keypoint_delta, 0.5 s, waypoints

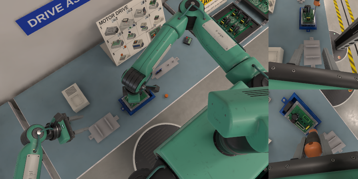R -1 851 271, -1 100 0, 7 0 -100, 32. L -222 841 146, 65 68 34, 46 1 -89, 48. Base. Camera 1064, 1 94 34, 100 -1 0

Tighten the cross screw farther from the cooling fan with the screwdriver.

R500507500500500480500500520 L500500500 B500500500
